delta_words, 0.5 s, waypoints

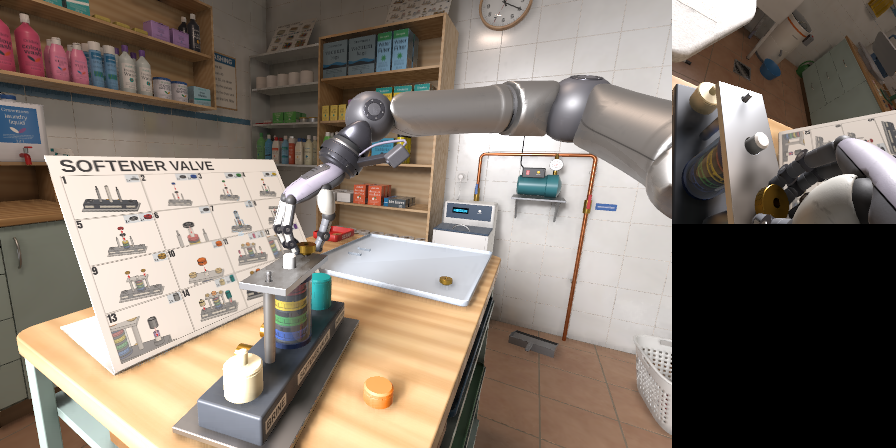R -37 118 441, 1 100 1, -93 2 -36, 19, tips 13 25 104, 18 57 105, 3 55 105, -11 51 102. Base. Camera 271, 0 19 98, 100 -3 0

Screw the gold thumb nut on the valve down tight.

R left 1 near 1 cw 58 tipleft 1 close 15t501510497i499493498m501496499r500500500 B500500500
